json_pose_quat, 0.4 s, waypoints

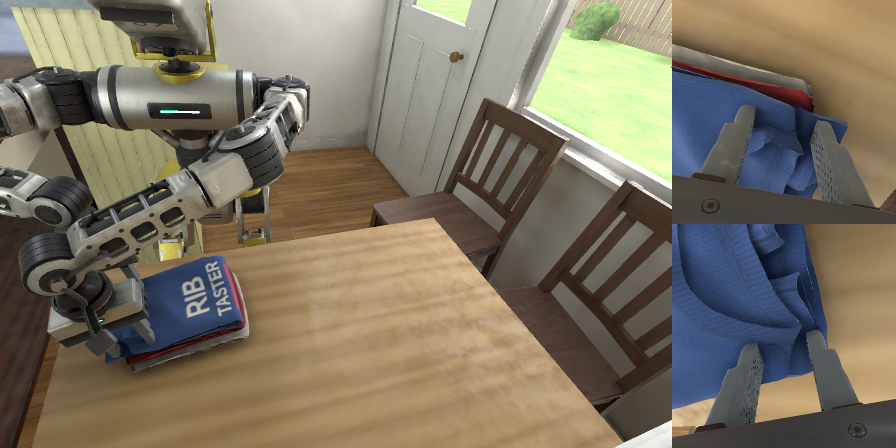R 348 -109 843, 1 16 -99, 16 -97 -15, 34. L 469 -68 848, -7 14 -99, 25 -95 -16, 43. Base. Camera 833 164 1395, -75 19 -64, 17 98 9
{"right": {"position": [0.348, -0.109, 0.843], "rotation": [0.079, -0.994, -0.080, -0.011], "gripper": 0.034}, "left": {"position": [0.469, -0.068, 0.848], "rotation": [0.075, -0.988, -0.130, 0.027], "gripper": 0.043}, "base": [0.000, 0.000, 0.000]}

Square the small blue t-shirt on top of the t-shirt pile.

{"right": {"position": [0.348, -0.109, 0.837]}, "left": {"position": [0.470, -0.068, 0.841]}}
